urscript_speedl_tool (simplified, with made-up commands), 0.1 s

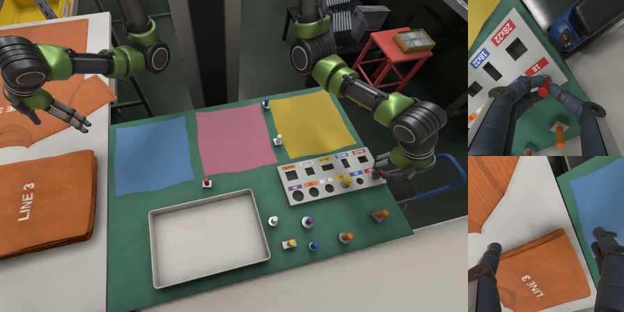R -502 558 395, 0 100 0, 99 0 -12, 126, tips 0 -75 146, 12 74 147, -12 74 147. L 451 651 278, -7 100 6, 86 9 -50, 3, tips 0 11 145, 12 -10 146, -12 -7 146. Base. Camera 707, 0 89 46, 100 0 0

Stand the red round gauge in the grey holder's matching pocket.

right: speedl(in_tool([0.000, 0.000, 0.000, 0.00, 0.00, 0.00]), a=5)
right: rq_move(0)
right: set_thumb([0.000, 0.000, 0.000])
right: set_index([0.000, 0.000, 0.000])
right: set_middle([0.000, 0.000, 0.000])
left: speedl(in_tool([-0.002, -0.004, 0.006, 0.00, 0.00, 0.00]), a=5)
left: rq_move(255)
left: set_thumb([0.000, 0.000, 0.000])
left: set_index([0.000, 0.000, 0.000])
left: set_middle([0.000, 0.000, 0.000])
set_base([0.000, 0.000, 0.00])
